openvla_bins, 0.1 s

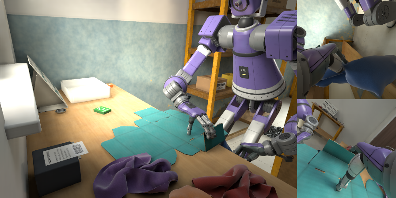R 210 141 758, 18 98 0, 52 -10 -85, 96, tips 14 -19 120, 21 109 122, 4 109 124, -13 110 120. L 403 295 857, -68 74 3, 31 32 -89, 0, tips -2 -47 120, 20 -40 122, 9 -53 128, -13 -48 123. Base. Camera 1155, 2 -94 -33

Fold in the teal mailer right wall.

128 128 128 128 128 128 255 128 128 128 128 128 128 128 128 128 128 128 128 129 131 128 128 128 128 0 128 128 128 128 128 128 128 128 128 128 128 128 128 128 128
